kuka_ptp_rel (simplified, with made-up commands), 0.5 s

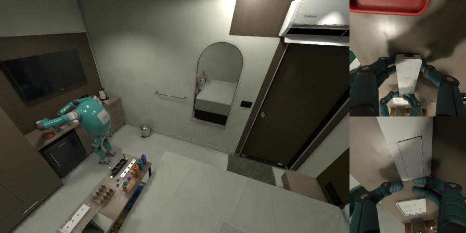R joints 102 16 -85 76 85 -93 104, 440 39 10, -6 -26 -96, 93 -37 4, 16, tips 0 -17 129, 12 17 131, -12 15 130. L joints 82 66 -72 97 -82 68 33, 490 193 20, -7 -28 -96, 98 -21 -1, 44, tips 0 32 145, 12 -29 146, -12 -29 146. Torso joints 432. Base. Camera -1501 1485 1414, 12 -81 -57, -99 -16 2

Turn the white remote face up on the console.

R: PTP_REL {A1 2.22, A2 6.11, A3 2.88, A4 7.54, A5 2.49, A6 -3.56, A7 1.51}
R: GRIP(15.1)
R: SET_index({index_x 0.0, index_y 1.0, index_z -0.3})
L: PTP_REL {A1 -0.03, A2 0.02, A3 0.01, A4 -0.04, A5 0.03, A6 -0.01, A7 -0.08}
L: GRIP(28.9)
